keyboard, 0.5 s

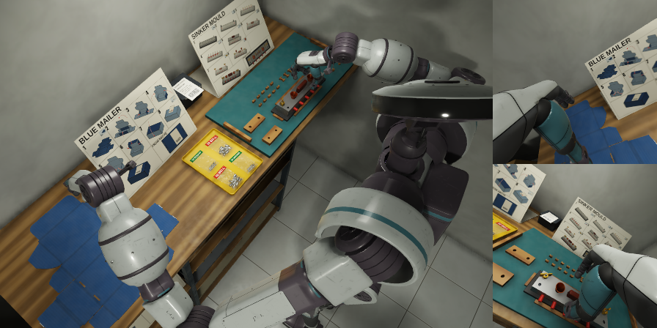R 266 1170 1147, -1 100 1, -79 -1 61, 38, tips 21 17 153, 21 98 154, 9 54 92. L -411 1078 554, 0 100 0, 86 0 -52, 119, tips 21 13 152, 30 -130 154, 6 -130 154. Base. Camera 1342, 3 84 54, 100 -3 0

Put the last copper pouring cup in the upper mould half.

R> d70 r18 s12
